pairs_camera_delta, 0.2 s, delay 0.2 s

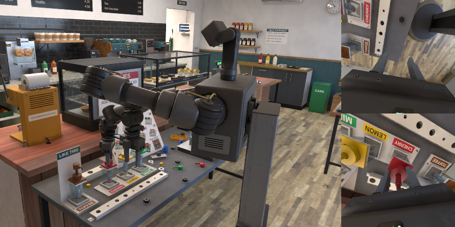R -329 254 1526, -4 96 28, -2 28 -96, 41. L -171 215 1275, -4 96 29, 82 20 -54, 53. Base. Camera 856, 3 -96 -29

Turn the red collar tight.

R: position x=-1 y=-1 z=+1 rotation rx=+0.6 ry=-2.9 rz=-0.6 grip=+12 | L: position x=-1 y=+0 z=+0 | base forward=+0 left=+0 turn_left=+0.0
